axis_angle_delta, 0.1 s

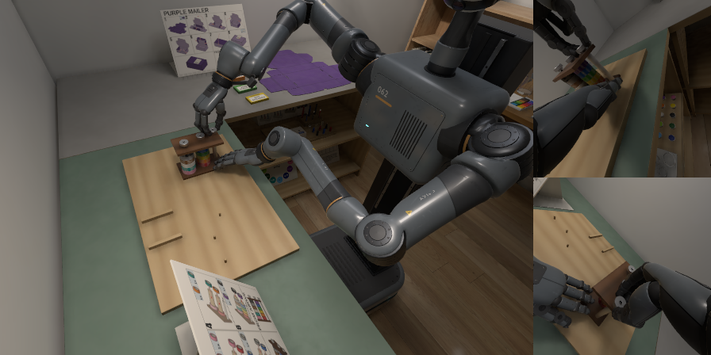R 518 -327 140, 0 0 -100, 96 29 0, 17, tips 16 29 124, 25 63 125, 6 61 124, -13 42 57. L 446 -220 6, 4 -4 -100, -69 72 -6, 28, tips 58 -103 74, 33 -143 96, 6 -153 101, -22 -144 97. Base. Camera 707 388 660, -34 -62 -71, -90 44 5

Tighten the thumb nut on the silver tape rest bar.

right position: 0.1 0.0 -0.1; rotation: 0.00 0.00 -1.00 17.5; gripper: 0.2; thumb: 0.2 1.3 -0.3; index: -0.1 -0.8 -0.2; middle: 0.0 -0.4 -0.1; ring: 0.0 -0.1 0.0
left position: 0.0 0.3 -1.1; rotation: 0.67 0.74 0.07 3.6; gripper: 1.3; thumb: 0.1 0.0 0.0; index: 0.0 -0.1 0.0; middle: -0.1 1.6 1.5; ring: 0.0 0.0 0.0
base: 0.0 0.0 0.0
